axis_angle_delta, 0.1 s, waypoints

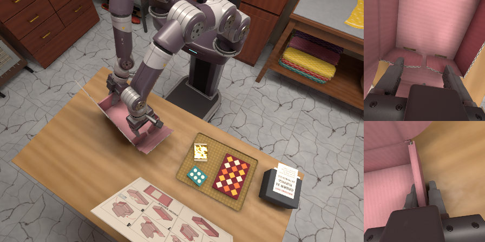R 532 -113 830, 55 -12 -83, -17 -98 3, 19. L 557 121 883, 2 1 -100, -99 10 -2, 73. Base. Camera 724 433 1656, -34 -24 -91, -61 79 1

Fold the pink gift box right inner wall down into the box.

right position: 0.2 -0.1 -0.2; rotation: -0.34 -0.94 0.02 0.1; gripper: 1.8
left position: -0.5 0.3 0.8; rotation: -0.45 0.17 0.88 4.9; gripper: 7.3
base: 0.1 0.0 0.0
